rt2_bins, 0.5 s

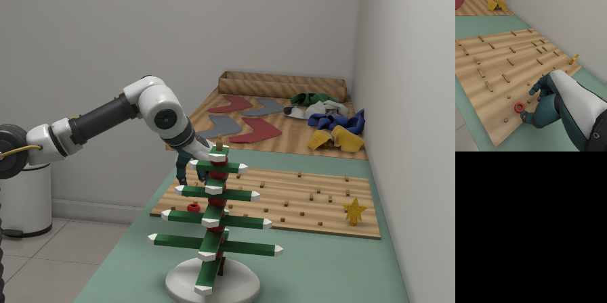R 603 -189 81, -6 33 -94, 99 16 0, 24, tips 15 20 124, 15 74 126, 6 44 74, -10 40 66, -22 39 60. Base. Camera 378 -1461 513, 21 94 -27, 98 -21 5

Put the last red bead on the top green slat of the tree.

0 127 136 106 129 128 128 191 128 128 128 128 128 128 128 128 128 128 128 128 128 128 128 128 128 128
